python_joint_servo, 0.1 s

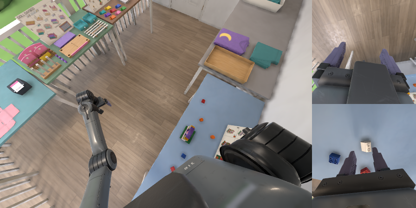R joints -23 32 -100 98 58 -57 -9, -137 -111 827, 0 -1 -100, -83 56 0, 44. L joints 32 -3 -4 61 -3 -93 8, 606 189 979, 0 0 -100, 0 -100 0, 94. Torso joints 706. Base. Camera 205 -28 1730, 27 -17 -95, -53 -85 0
right.servo_j([-0.397, 0.560, -1.743, 1.713, 1.007, -0.987, -0.159])
right.gripper.move(0.044)
left.servo_j([0.562, -0.052, -0.076, 1.065, -0.054, -1.629, 0.147])
left.gripper.move(0.094)
torso.move(0.706)
base.move(0.000, 0.000, 0.000)

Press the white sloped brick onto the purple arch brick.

right.servo_j([-0.411, 0.540, -1.732, 1.681, 0.993, -0.974, -0.126])
